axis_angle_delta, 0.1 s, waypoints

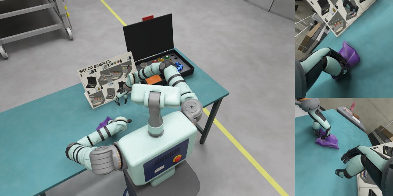R 525 -52 77, -17 5 -98, 26 97 0, 30, tips 12 18 104, 17 61 105, 4 60 105. L 407 81 11, 5 2 -100, -94 -33 -6, 2, tips 13 -34 101, 18 -48 103, 3 -50 103. Base. Camera -364 270 1180, 57 -34 -75, -51 -86 0

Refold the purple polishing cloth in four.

right position: 0.0 0.0 0.0; thumb: 0.0 0.0 0.0; index: 0.0 0.0 0.0; middle: 0.0 0.0 0.0
left position: 0.2 0.0 -0.3; rotation: -0.01 1.00 -0.06 0.3; gripper: 0.0; thumb: 0.1 -1.1 -0.4; index: -0.1 0.7 -0.2; middle: 0.1 0.4 -0.1
base: 0.0 0.1 0.0
